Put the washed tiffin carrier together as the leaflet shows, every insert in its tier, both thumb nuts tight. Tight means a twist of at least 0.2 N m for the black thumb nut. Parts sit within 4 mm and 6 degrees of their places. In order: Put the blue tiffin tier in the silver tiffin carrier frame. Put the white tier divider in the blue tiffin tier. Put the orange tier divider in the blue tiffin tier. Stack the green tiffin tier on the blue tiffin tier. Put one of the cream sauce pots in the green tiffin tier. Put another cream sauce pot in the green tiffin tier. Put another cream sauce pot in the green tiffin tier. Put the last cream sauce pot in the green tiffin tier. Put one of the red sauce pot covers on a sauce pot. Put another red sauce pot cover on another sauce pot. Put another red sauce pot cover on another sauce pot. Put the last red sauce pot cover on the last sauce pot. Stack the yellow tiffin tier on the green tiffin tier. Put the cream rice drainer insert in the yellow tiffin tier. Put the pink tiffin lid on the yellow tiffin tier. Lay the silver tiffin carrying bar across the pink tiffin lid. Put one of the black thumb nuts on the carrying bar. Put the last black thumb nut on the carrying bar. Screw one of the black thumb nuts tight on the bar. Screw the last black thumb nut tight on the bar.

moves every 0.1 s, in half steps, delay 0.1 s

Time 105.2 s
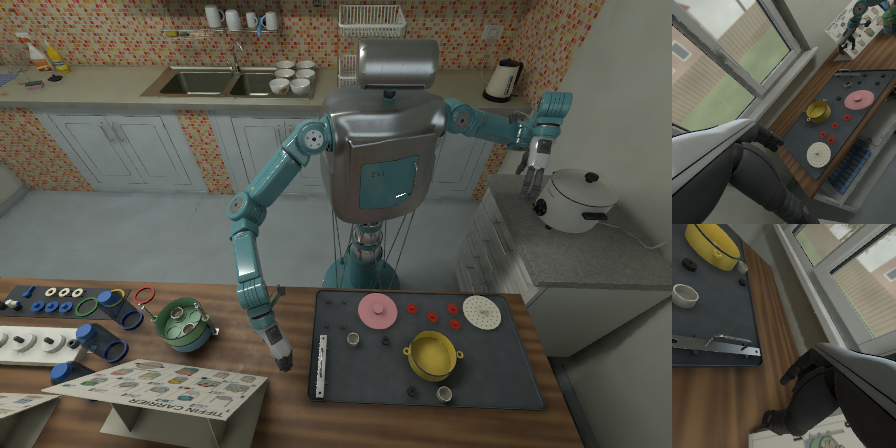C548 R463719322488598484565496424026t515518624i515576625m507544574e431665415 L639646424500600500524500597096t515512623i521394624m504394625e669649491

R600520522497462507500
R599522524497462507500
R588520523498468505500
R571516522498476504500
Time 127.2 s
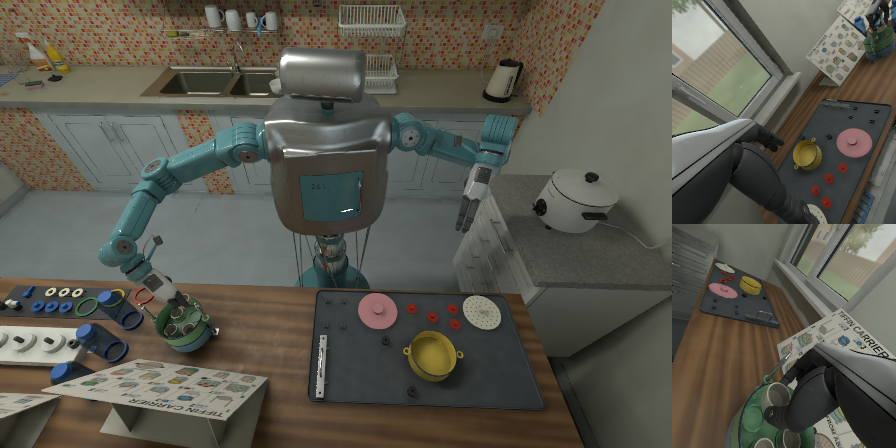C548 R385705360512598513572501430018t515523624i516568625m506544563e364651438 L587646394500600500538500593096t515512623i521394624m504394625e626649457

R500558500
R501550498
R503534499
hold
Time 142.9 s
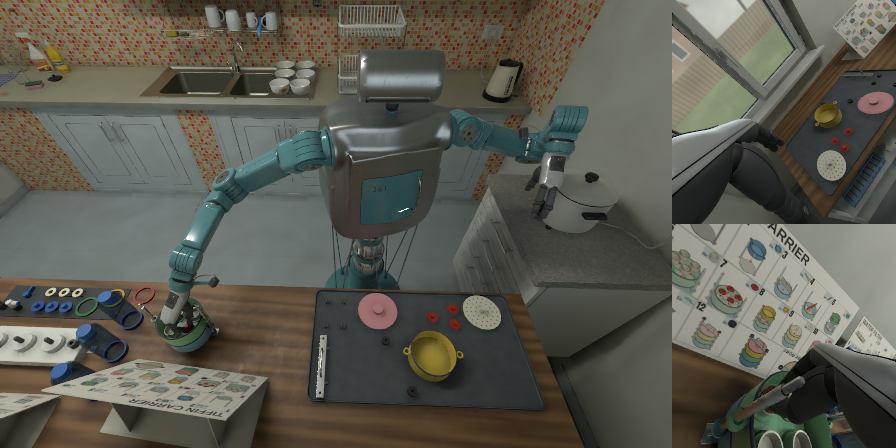C548 R386718347500600498450498413001t516536624i516558625m507545562e415661439 L639646405500600500525500597096t515512623i521394624m504394625e669649472

R500512500
hold
hold
hold
R500502500t500504499i500496499
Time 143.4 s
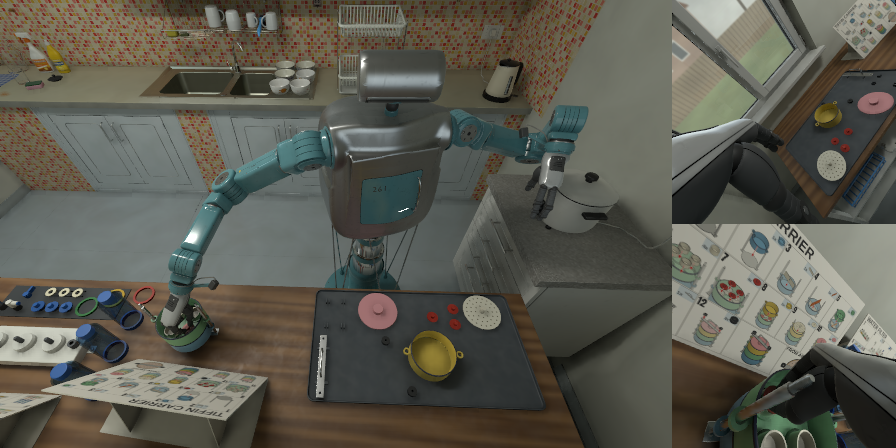C548 R386720346500600499450499413001t516536624i516558625m507545562e415661438 L639646405500600500525500597096t515512623i521394624m504394625e669649472

Rt500499500i500499500
Ri500501500
R500500500501500498500t500499500i500502500
Rt500499500
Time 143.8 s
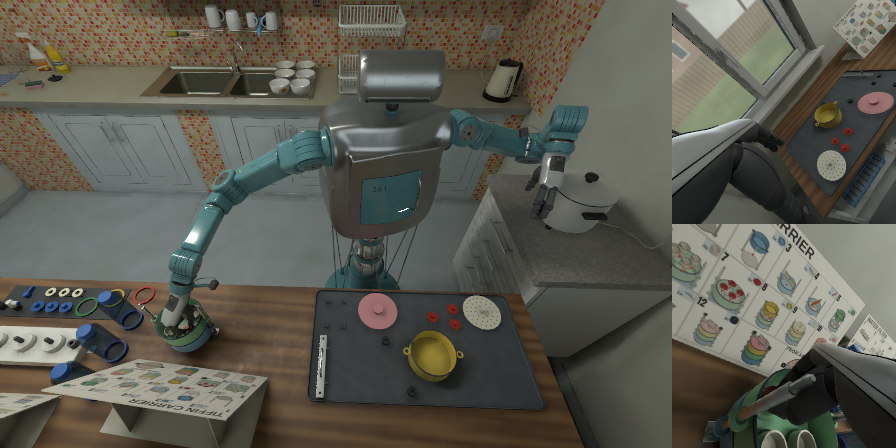C548 R386720347500600499450499413004t516534624i516560625m507545562e415661438 L639646405500600500525500597096t515512623i521394624m504394625e669649472

hold
hold
Ri499501500
R500488500
R499464502
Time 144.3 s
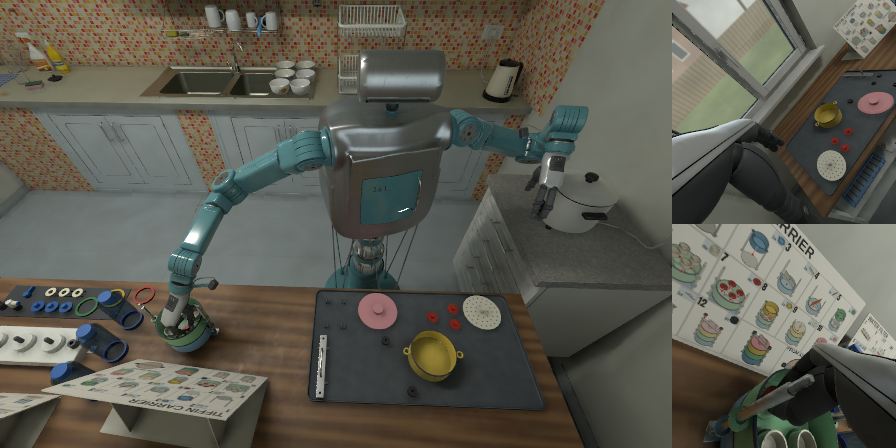C548 R386720347501600499450500413005t516533624i515561625m507545562e415661438 L639646405500600500525500597096t515512623i521394624m504394625e669649472

R500452520t500499500i500501500m500499504
R500454555t500498500
R507468584500498500500m500499508
R518486598500496500500m500500504
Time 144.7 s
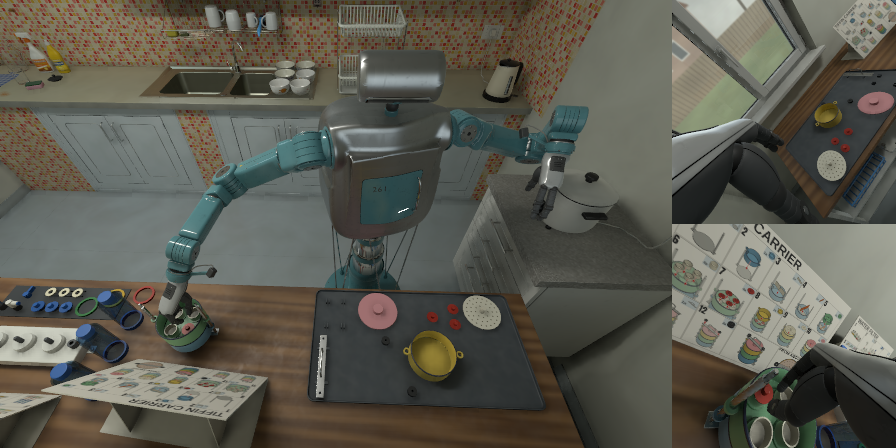C548 R386711354501600499451500413006t516532624i515563625m507544566e414659444 L639646405500600500525500597096t515512623i521394624m504394625e669649472

R546502585500492500500
R577510558500486500500m499500502e530506572
R601512529500480500500
R610514509501478498500m500500502
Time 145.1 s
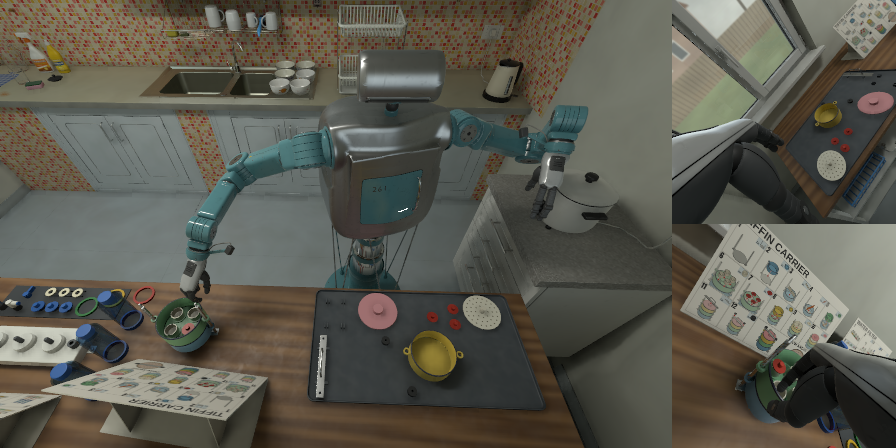C548 R398711369500600499457499410007t516531624i515563625m506544570e420661462 L639646405500600500525500597096t515512623i521394624m504394625e669649472

R612514499501480498500m500500502
R612514494501480498500m500500502
R612512494500480500500m500500502
R611512496500478500500m500500502
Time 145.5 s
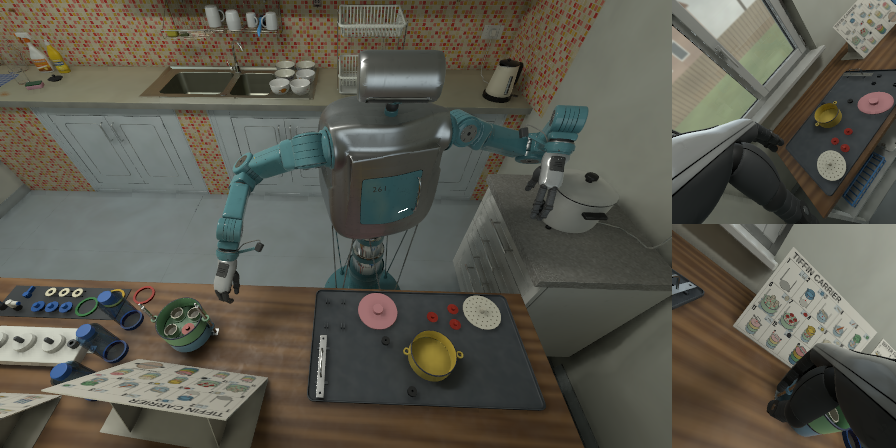C548 R424714369501600499473499404007t516531624i515563625m506543573e425665466 L639646405500600500525500597096t515512623i521394624m504394625e669649472

R611512496499478497500
R611514496499480497500
R612514494500480500500
R611512496500480500500e512528473
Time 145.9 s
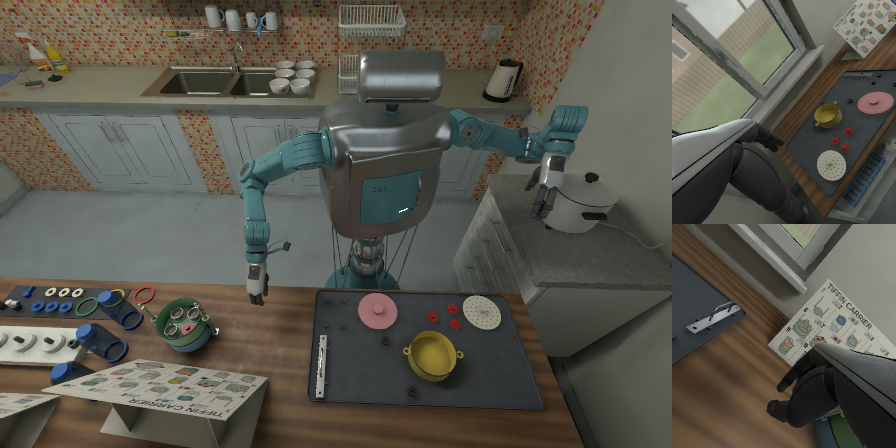C548 R448717368501600499488499401007t516531624i515563625m506543574e429672463 L639646405500600500525500597096t515512623i521394624m504394625e669649472

R611512496501480498500
R611512496499480497500
R611512496498478499500
R611512496500478500500
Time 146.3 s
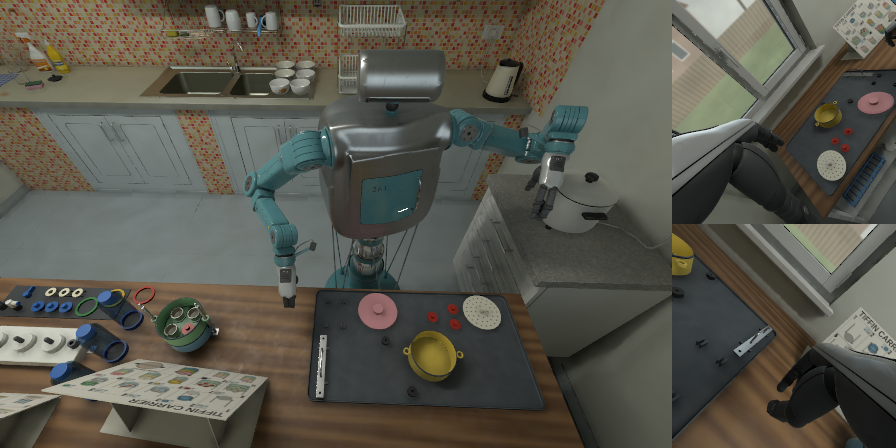C548 R468719367501600498500498400007t516531624i515563625m506543574e432677458 L639646405500600500525500597096t515512623i521394624m504394625e669649472

R611512496500480500500
R611514496501480498500
R613514497501480498500
R613512495498478499500
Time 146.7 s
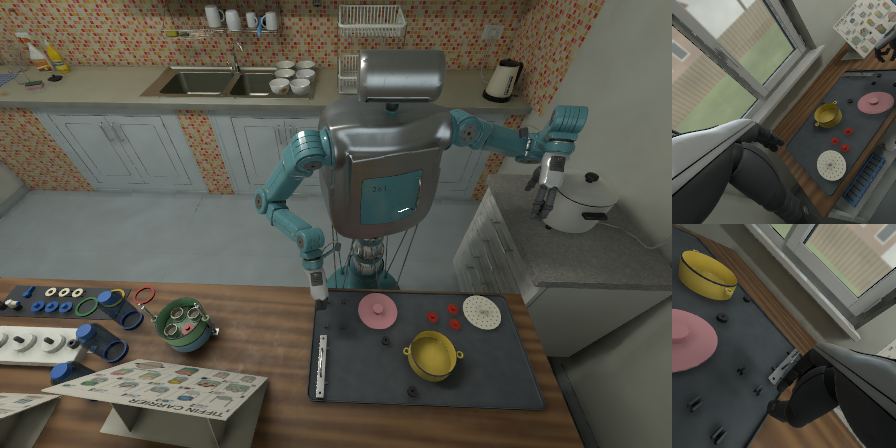C548 R491722367501600498515498401007t516531624i515563625m506543574e440687449 L639646405500600500525500597096t515512623i521394624m504394625e669649472

R612512494498478499500
R611512496500480500500
R611512496501480498500
R611512496499478497500
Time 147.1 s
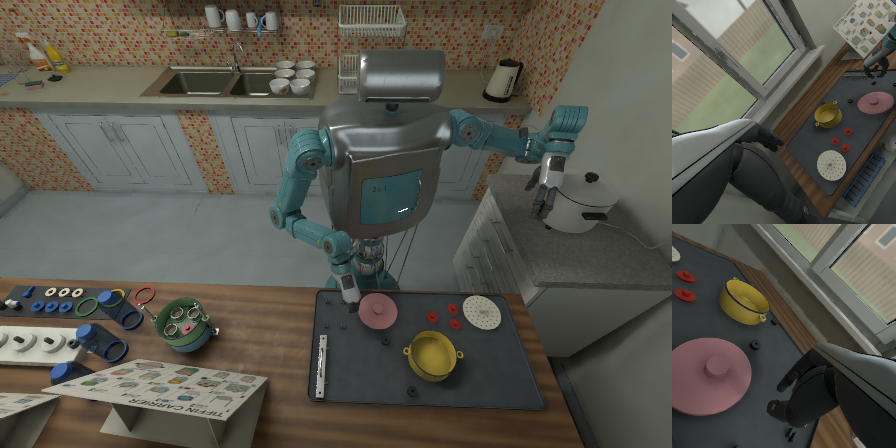C548 R515725366501600498530498405007t516531624i515563625m506543574e454695440 L639646405500600500525500597096t515512623i521394624m504394625e669649472

R611512496498478499500
R613512497498480499500e560512448
R613512497500480500500e549504434
R611512496501480498500e541496422
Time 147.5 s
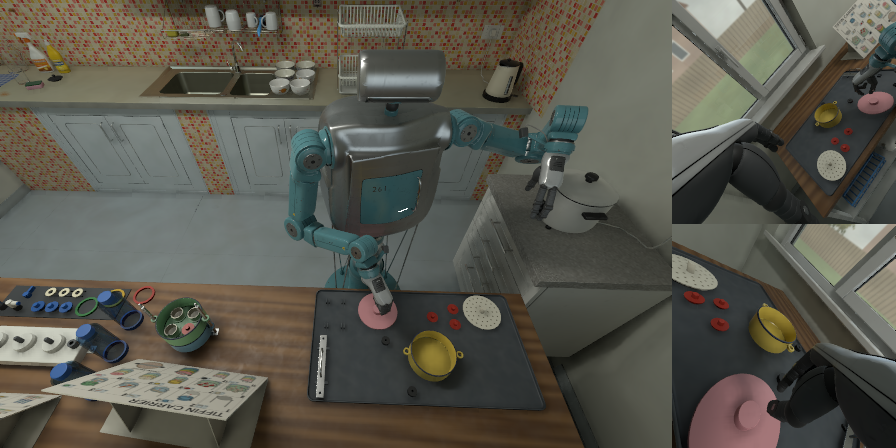C548 R539727365501600497544497410007t516531624i515563625m506543574e469699431 L639646405500600500525500597096t515512623i521394624m504394625e669649472

R611512496501480498500e540488413
R609514495500480500500e546482411
R609514495500480500500e560482432
R611512496499480497500
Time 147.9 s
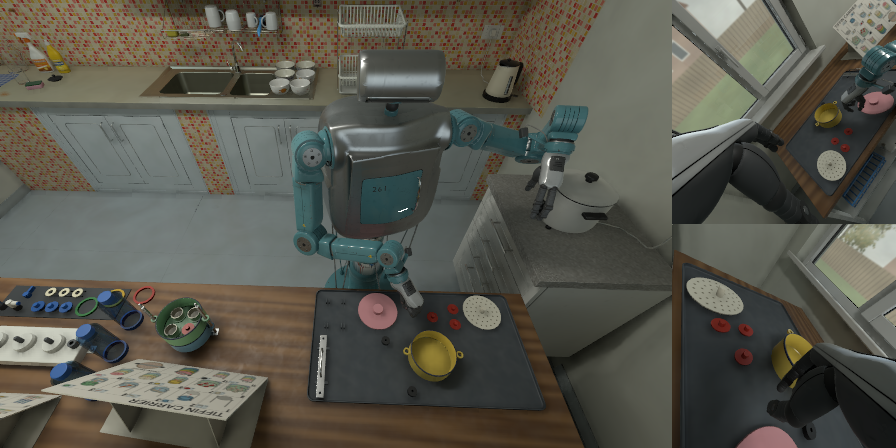C548 R565730364501600497558497419007t516531624i515563625m506543574e482696410 L639646405500600500525500597096t515512623i521394624m504394625e669649472

R599510498499482497500
R579508500501484498500
R551506498501490498500
R522502499
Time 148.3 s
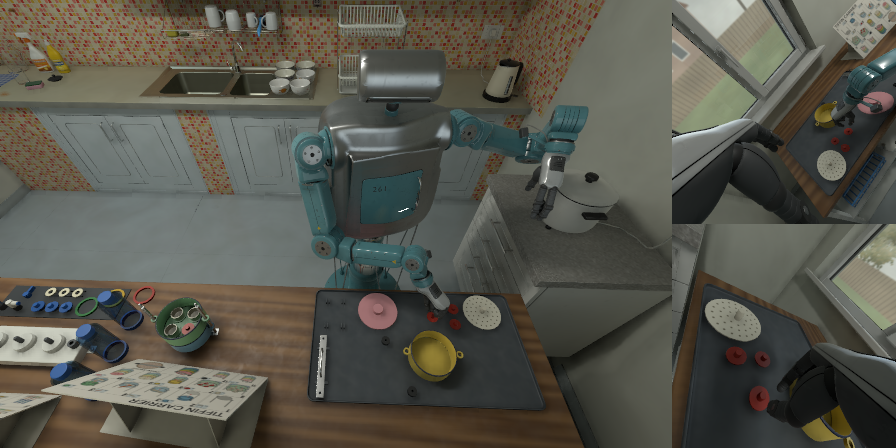C548 R581732364502600497566497425007t516531624i515563625m506543574e494694407 L639646405500600500525500597096t515512623i521394624m504394625e669649472

hold
hold
hold
hold
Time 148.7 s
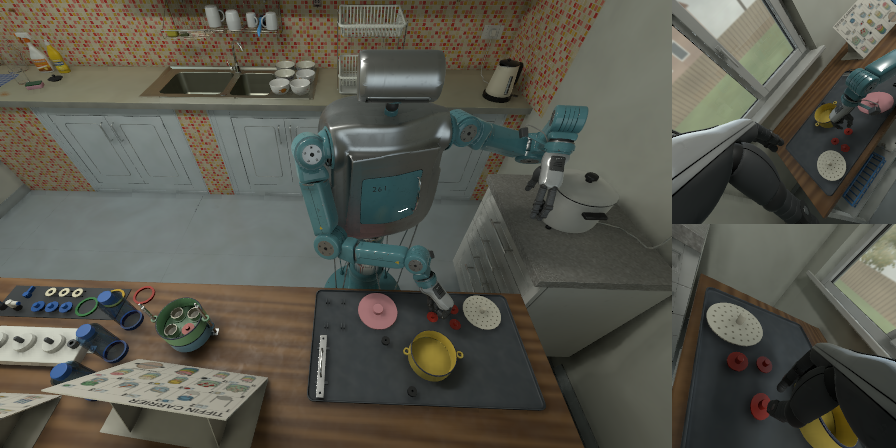C548 R582732364502600497567496426007t516531624i515563625m506543574e496693406 L639646405500600500525500597096t515512623i521394624m504394625e669649472

hold
R499518502
R499534502
R499538502
R500530500500498500500
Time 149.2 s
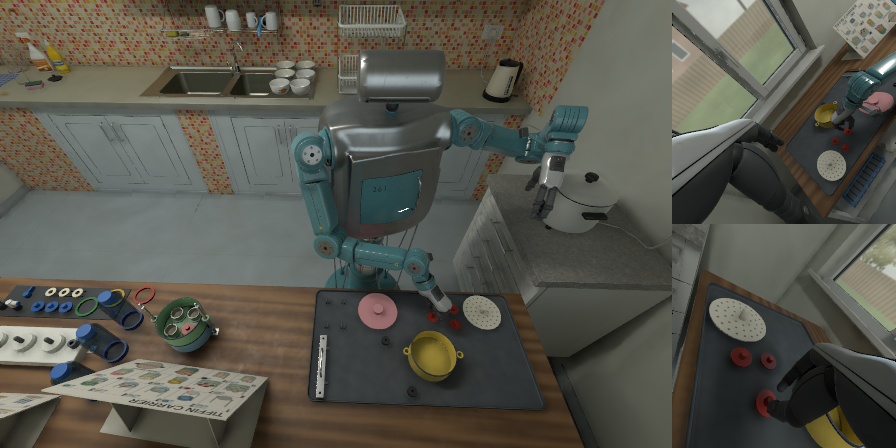C548 R582737364502600498567497426007t516531624i515563625m506543574e496693408 L639646405500600500525500597096t515512623i521394624m504394625e669649472

R500518500
hold
hold
hold
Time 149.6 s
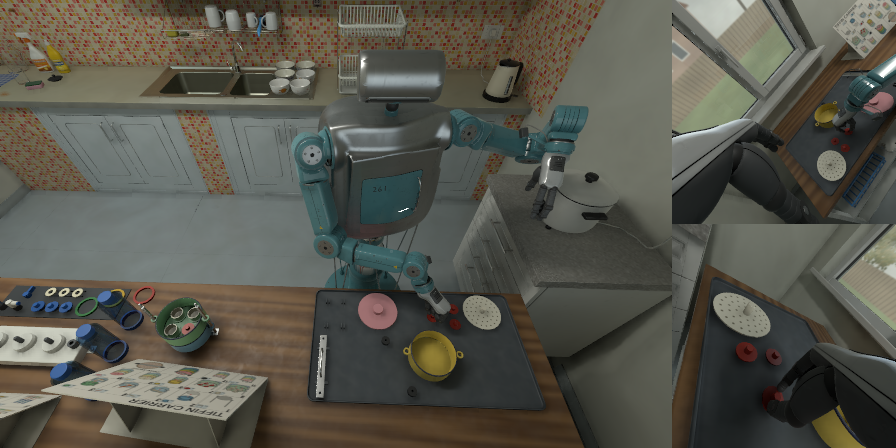C548 R582740364502600498568497426007t516531624i515563625m506543574e496694408 L639646405500600500525500597096t515512623i521394624m504394625e669649472

hold
R500500500498500499500t499504500i500495500
hold
R500502500498500499500t500504500i501495500
Rt500499500i500499500
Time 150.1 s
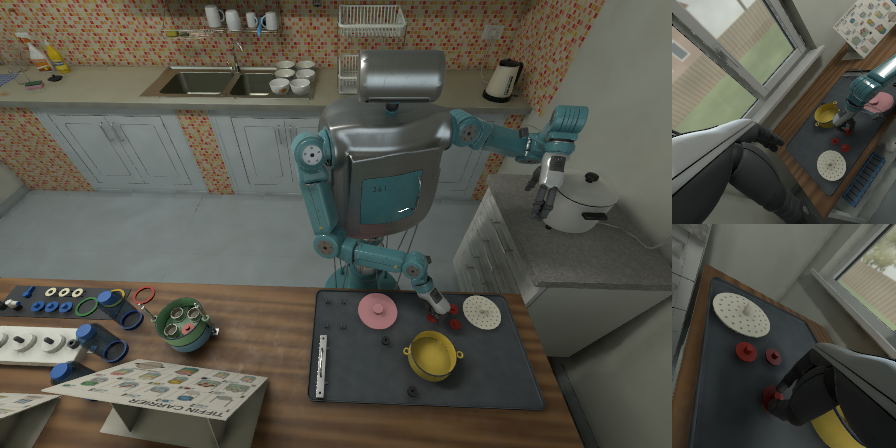C548 R582740364503600497568496426003t515534624i516560626m506543574e495694408 L639646405500600500525500597096t515512623i521394624m504394625e669649472

Rt501504499i501495498m500500499
Rt501508498i501491497m500500497
Rt501509497
Rt501509497m500500497
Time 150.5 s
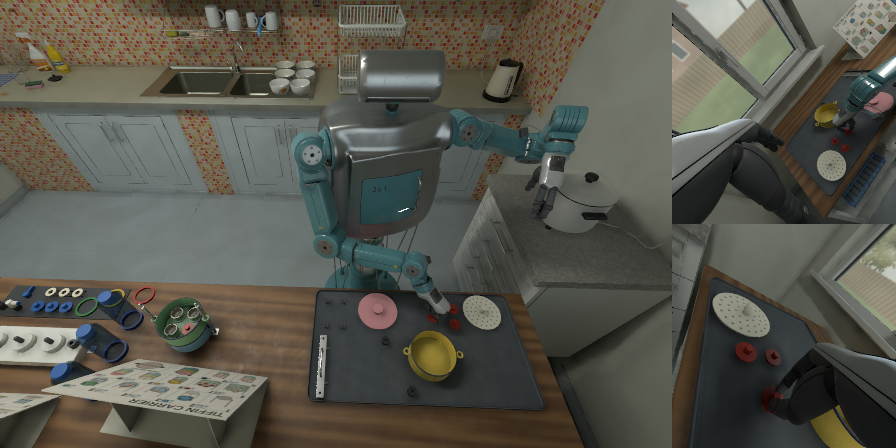C548 R582740364503600496568495426002t515534624i516558625m506544573e495694408 L639646405500600500525500597096t515512623i521394624m504394625e669649472

Rm500500497
R500500500i502491497m500500497
Rm500500497
R498486499
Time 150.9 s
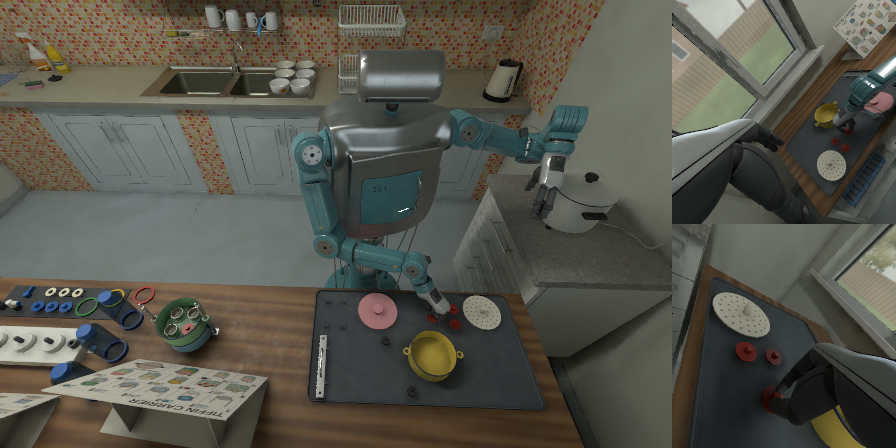C548 R582740364503600496568495426001t515535624i516558625m506544569e495694408 L639646405500600500525500597096t515512623i521394624m504394625e669649472

R496462500501502498500i501491497m500500497
R473448497501506498500
R436452496500512500500m500500497e448506499
R407466494499516502500
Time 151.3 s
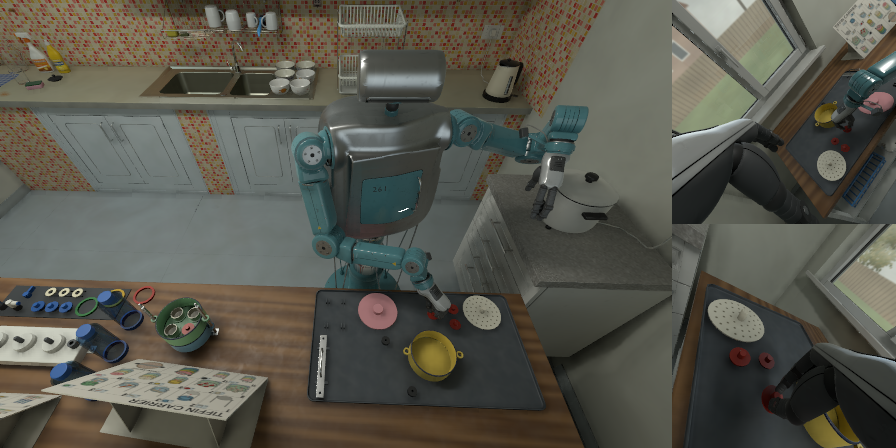C548 R580733364504600497566495425001t515535624i516558625m507544566e493694408 L639646405500600500525500597096t515512623i521394624m504394625e669649472

R392478492500518500500
R388484492502520501500m500501498
R388486492502520501500
R388486492500520500500
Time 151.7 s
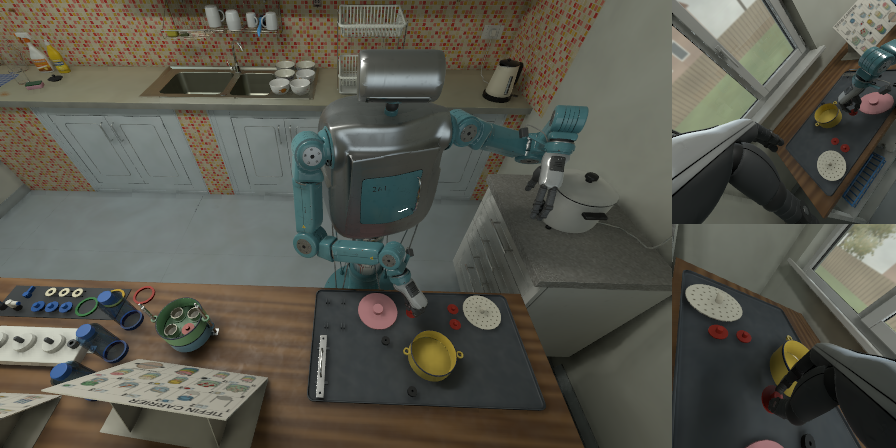C548 R559728362503600496556495417001t515535624i516558625m507544564e477696411 L639646405500600500525500597096t515512623i521394624m504394625e669649472

R386488492499520502500
R388488492501520503500e413484519
R388488492501520503500
R388488492502520501500
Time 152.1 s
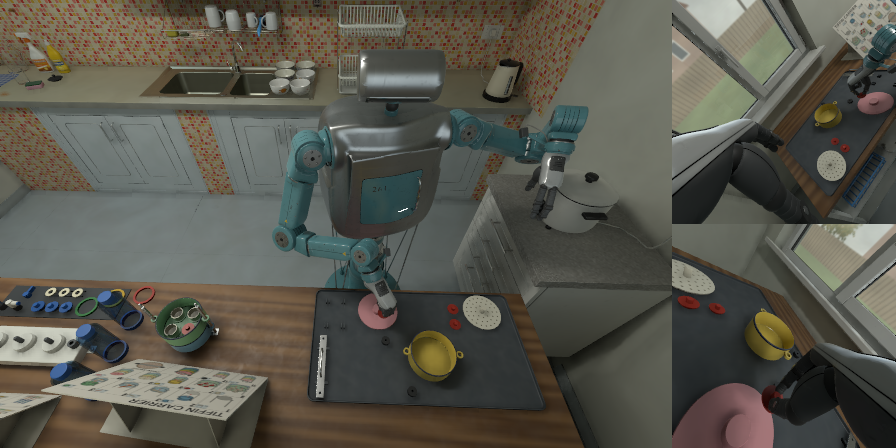C548 R535725361502600496544495410002t515535624i516558625m507545563e459694416 L639646405500600500525500597096t515512623i521394624m504394625e669649472

R389486495500518500500
R388486497500518500500
R387488499501520503500
R388488501501520503500
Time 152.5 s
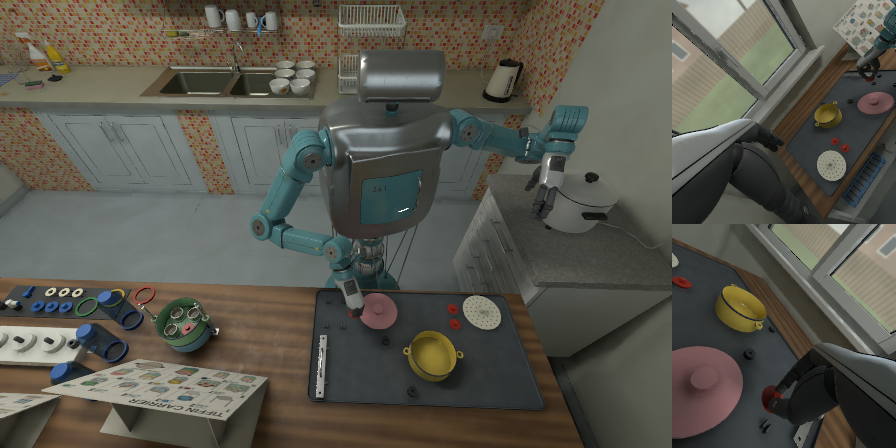C548 R511722359502600496531495405002t515535624i516558625m507545563e440687422 L639646405500600500525500597096t515512623i521394624m504394625e669649472

R387488503500520500500
R387488505500520500500e420420537
R388488508499520502500
R389486510499520502500
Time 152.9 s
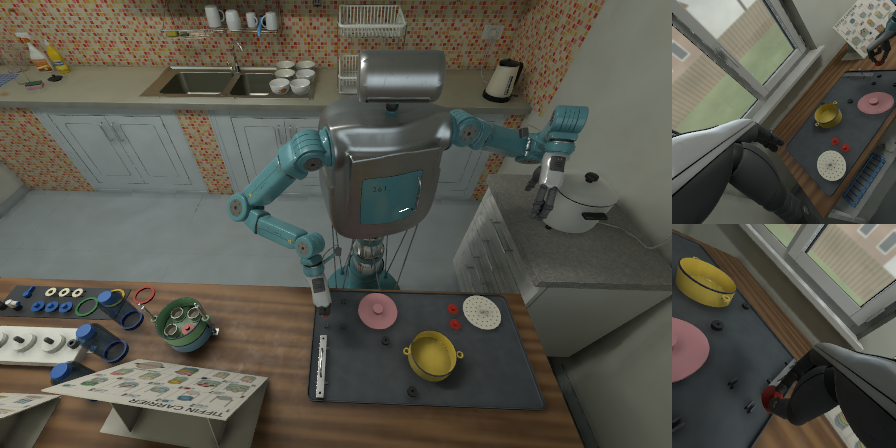C548 R487719360501600496517496402002t515535624i516558625m507545563e423673430 L639646405500600500525500597096t515512623i521394624m504394625e669649472

R390486513502520501500
R389486515502520501500
R389488515499520502500
R388488517499520502500e508486591
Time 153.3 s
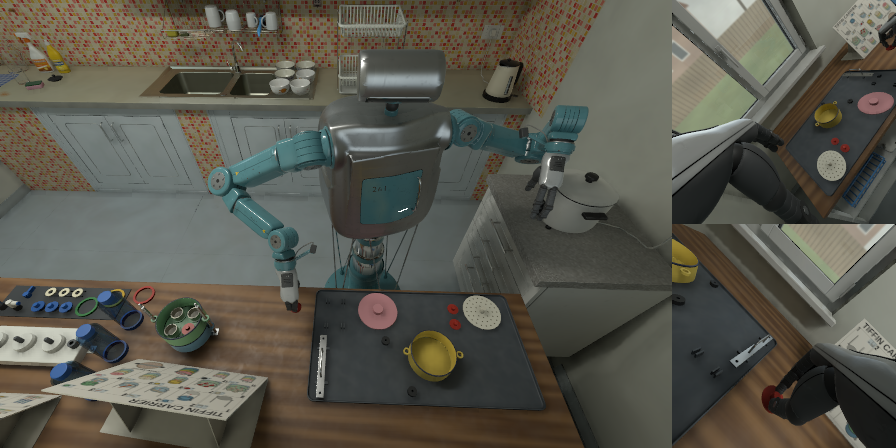C548 R464716362501600496503496400002t515535624i516558625m507545563e412655440 L639646405500600500525500597096t515512623i521394624m504394625e669649472

R386486520501520503500e527512599
R386486522501520503500e536522592
R387486525499518502500e543526578
R388488525499518502500e544530563
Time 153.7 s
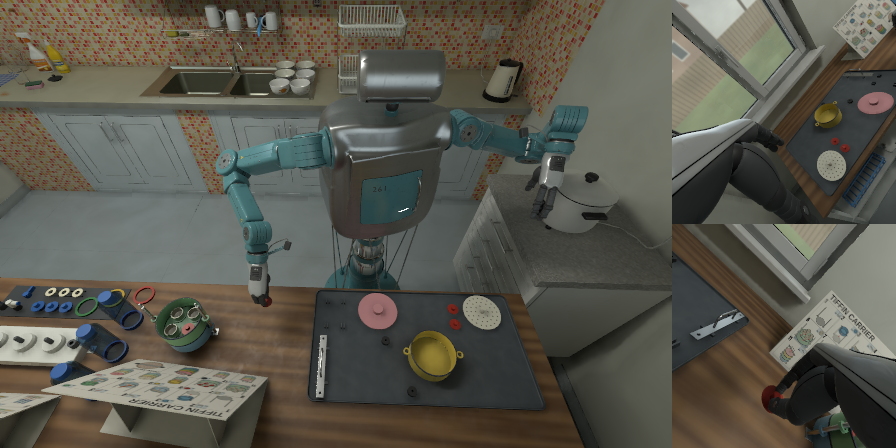C548 R441713366500600497489497401002t515535624i516558625m507545563e416655459 L639646405500600500525500597096t515512623i521394624m504394625e669649472

R389488528499520502500e544534545
R392486527499520502500e541538531
R391488529499520502500e536538518
R391488529501518503500e521524507
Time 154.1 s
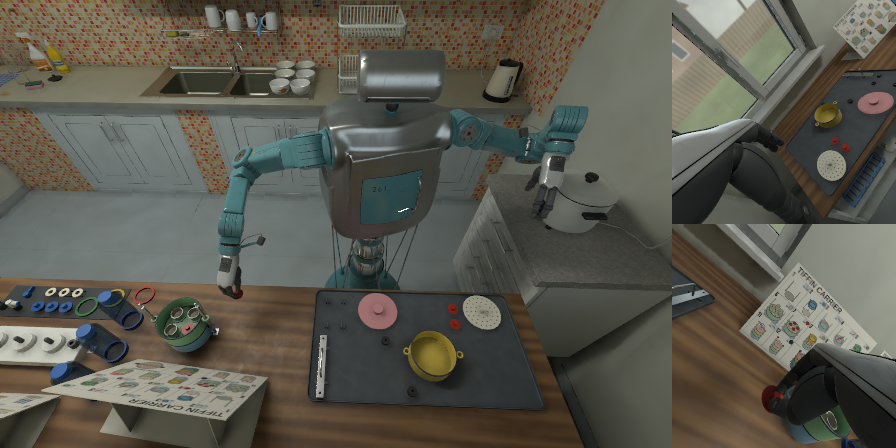C548 R415710372499600496474496404002t515535624i516558625m507545563e427663471 L639646405500600500525500597096t515512623i521394624m504394625e669649472

R391488529501518503500e514520497
R392486527499520502500e501508492
R392488527500520500500e490496489
R392488512500518500500e474486475
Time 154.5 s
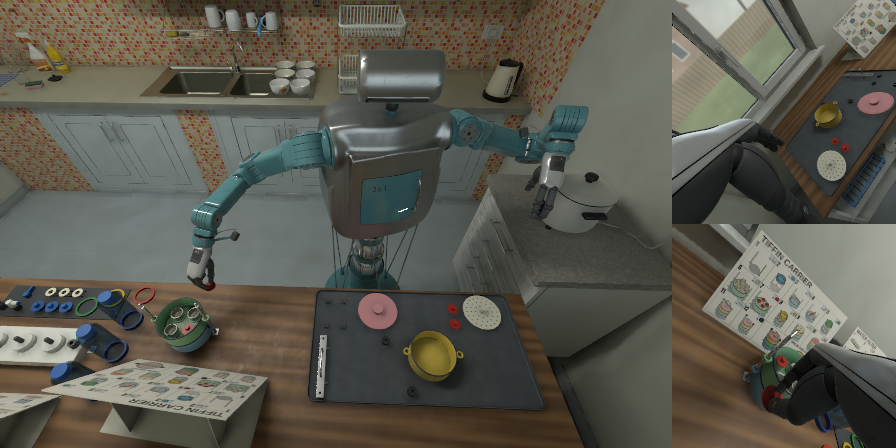C548 R395708378498600496463496407002t515535624i516558625m507545563e428665470 L639646405500600500525500597096t515512623i521394624m504394625e669649472

R397488486499518502500
R420490448499514502500
R457494414501508503500
R486510407
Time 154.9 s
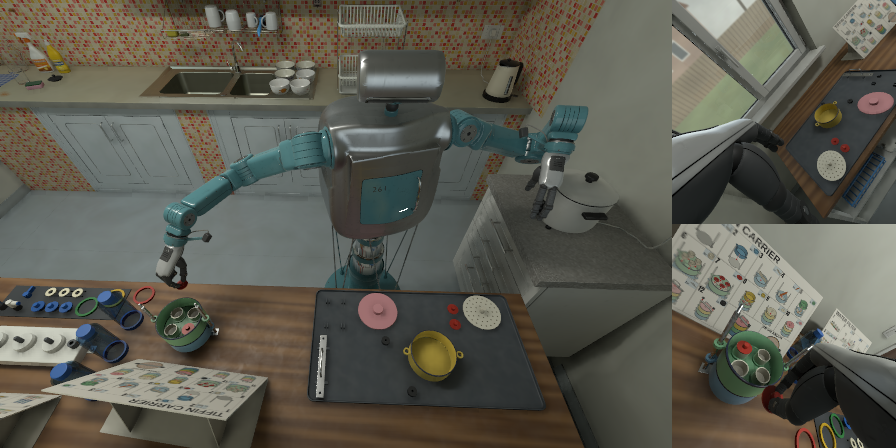C548 R374706375498600496452495413002t515535624i516558625m507545563e421663461 L639646405500600500525500597096t515512623i521394624m504394625e669649472

R499534428
R502550460
R503552484
R502540496
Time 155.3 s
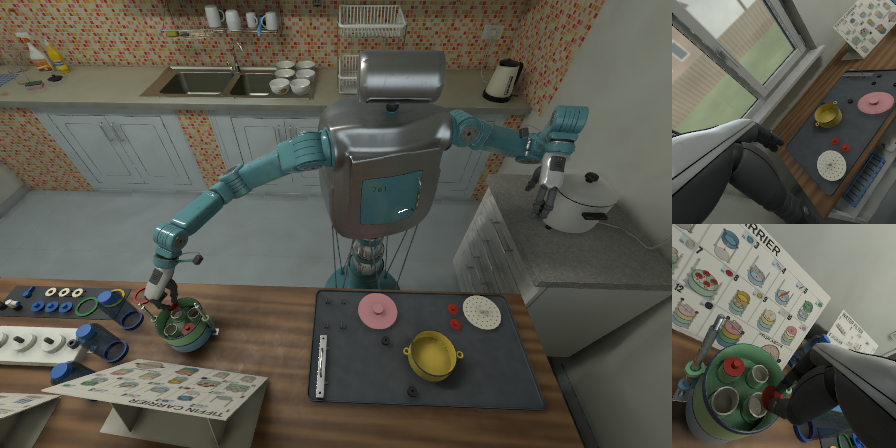C548 R373712360497600497451496413002t515535624i516558625m507545563e417663448 L639646405500600500525500597096t515512623i521394624m504394625e669649472

hold
R500504500
hold
hold
R498506499499500497500
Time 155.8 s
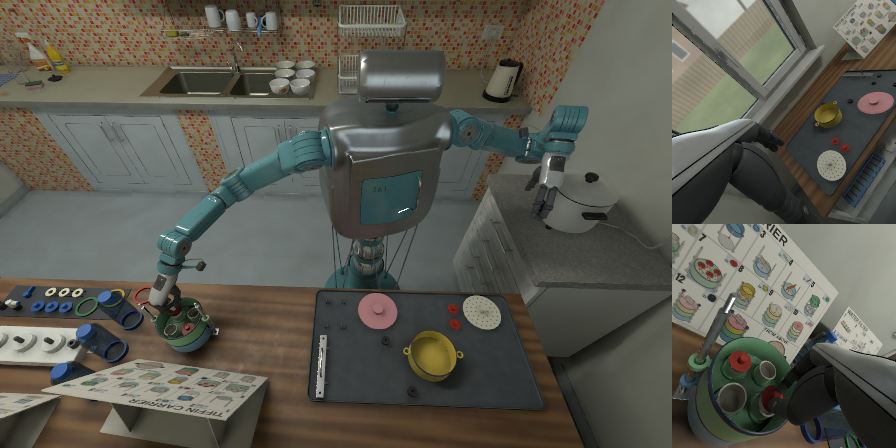C548 R373717360497600496451495413002t515535624i516558625m507545563e418665447 L639646405500600500525500597096t515512623i521394624m504394625e669649472

R496514500500500496500
R497518501
R499516502
hold
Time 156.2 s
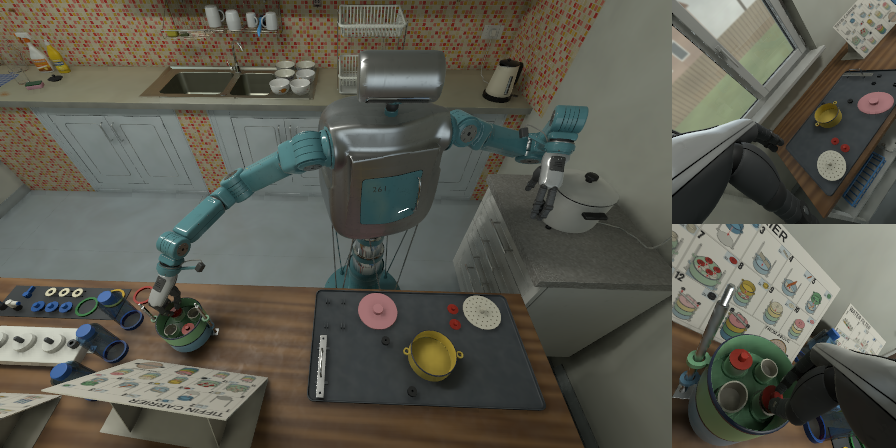C548 R372719360499600496451496413002t515535624i516558625m507545563e419666446 L639646405500600500525500597096t515512623i521394624m504394625e669649472

R500502500
hold
hold
Rt501504499i500496499
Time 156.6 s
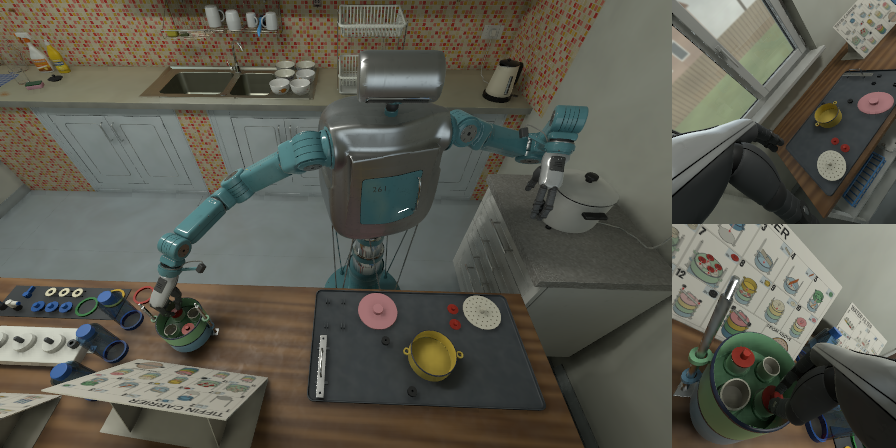C548 R372720360499600496451496413002t515535624i516558625m507545563e419666446 L639646405500600500525500597096t515512623i521394624m504394625e669649472

Rt501500500i500499500
Rt500499500i500501500
Rt500498500i500501500
Rt500498500i500502500
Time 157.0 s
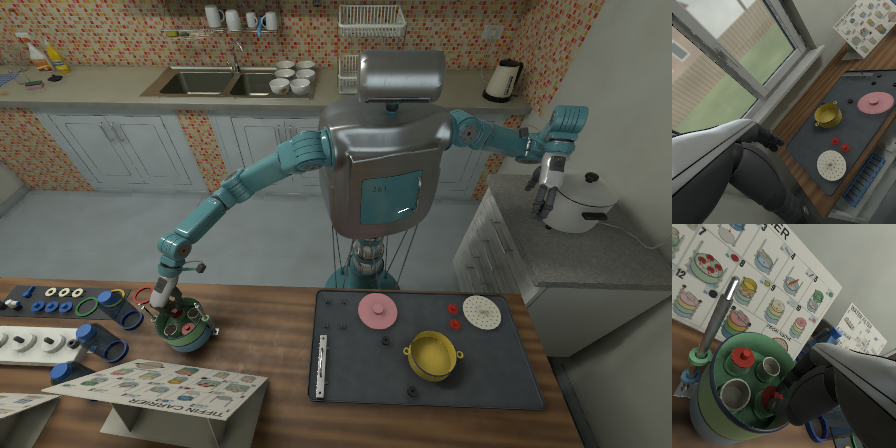C548 R372720360499600496451496413003t516533624i516559626m507545563e419666446 L639646405500600500525500597096t515512623i521394624m504394625e669649472

hold
hold
Rt500499500
R500488500
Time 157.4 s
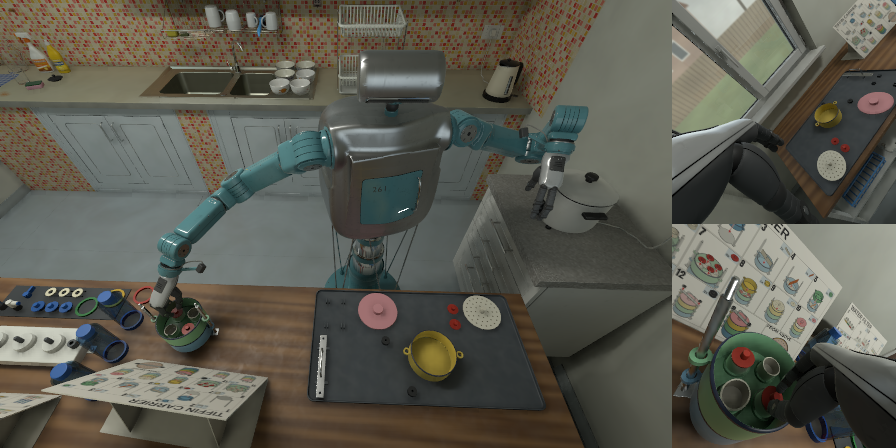C548 R372720360499600496451496413006t515532624i516561626m507545563e419666446 L639646405500600500525500597096t515512623i521394624m504394625e669649472

R499466502
R500452520i500502500m500499504
R501454553
R506468581500498500500m500499508
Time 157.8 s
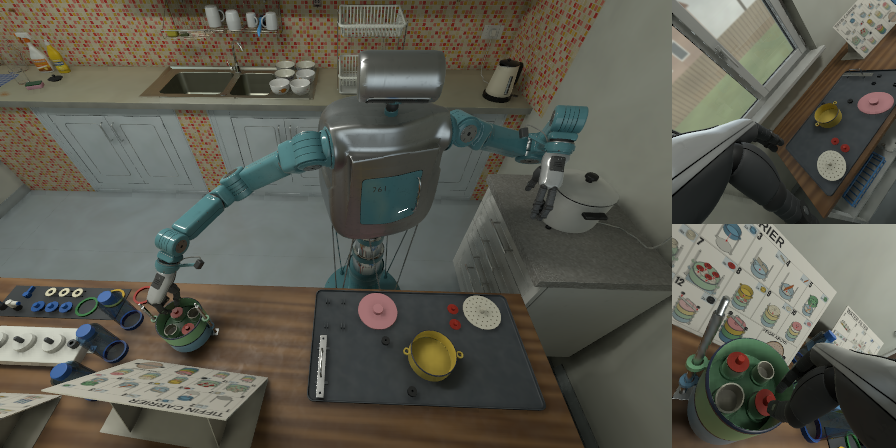C548 R372713363499600496451496413007t515531624i516562626m507544565e418664451 L639646405500600500525500597096t515512623i521394624m504394625e669649472

R519486596500496500500i499501500
R545500583500490500500
R577508553498482499500m500500502e540502572
R600512522498478499500m500500502
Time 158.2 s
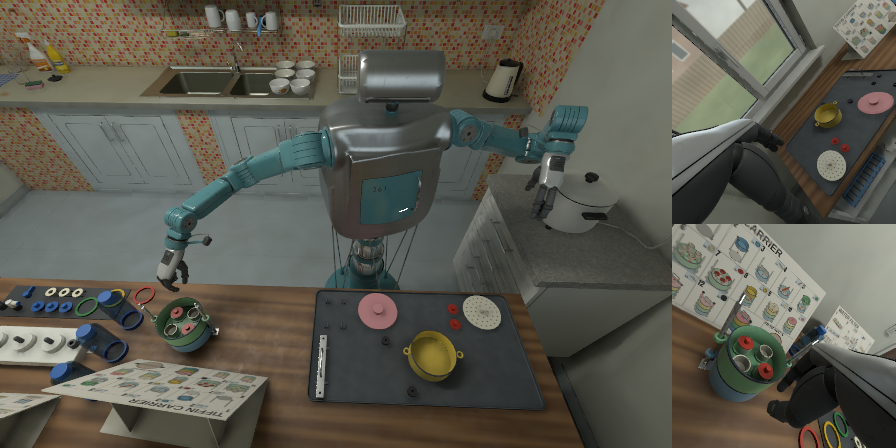C548 R377710379499600496454496412007t515531624i515563626m507543571e424664465 L639646405500600500525500597096t515512623i521394624m504394625e669649472

R609512500500476500500m500500502
R611512490500474500500m499500502
R610512487498474499500
R610512487497476501500
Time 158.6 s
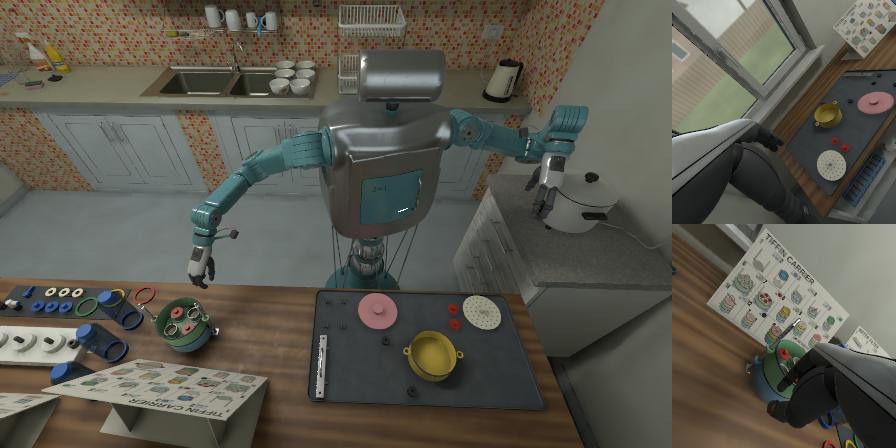C548 R398712381499600495469495405007t515531624i515563626m506543573e431666474 L639646405500600500525500597096t515512623i521394624m504394625e669649472

R610512487497476501500
R611510485498474499500
R609510486500474500500
R609512486499476502500
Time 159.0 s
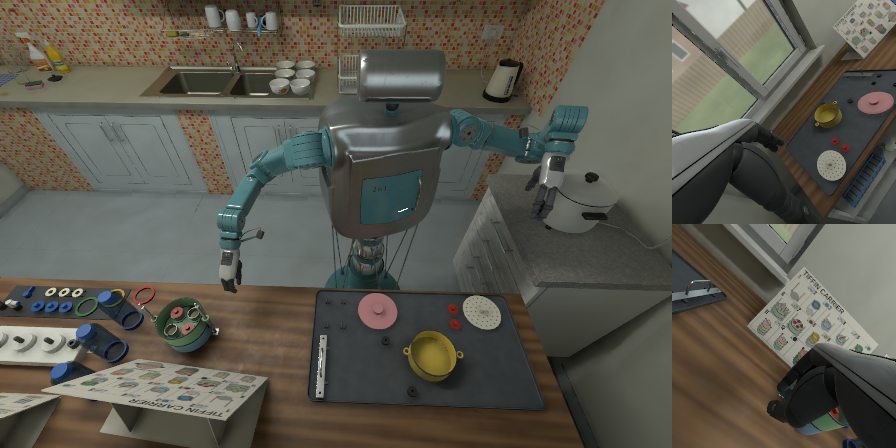C548 R422715378499600493487493401007t515531624i515563626m506543574e436669476 L639646405500600500525500597096t515512623i521394624m504394625e669649472

R610512487497476501500
R610510487497474501500
R609510486499474502500
R609510486499476502500
